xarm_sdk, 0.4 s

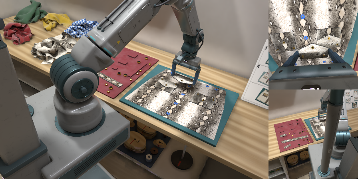R 620 -46 75, 0 1 -100, -18 98 1, 103. Base. Camera -211 -485 712, 58 53 -62, 70 -72 4
arm.set_servo_cartesian([619.9, -46.0, 75.2, 179.6, -0.1, -169.4])
arm.set_gripper_position(795)
base.move(0.0, 0.0, 0.0)

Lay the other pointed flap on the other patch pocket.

arm.set_servo_cartesian([633.9, -139.0, 68.2, 180.3, 0.1, -169.4])
arm.set_gripper_position(711)
base.move(-0.1, 0.0, 0.0)
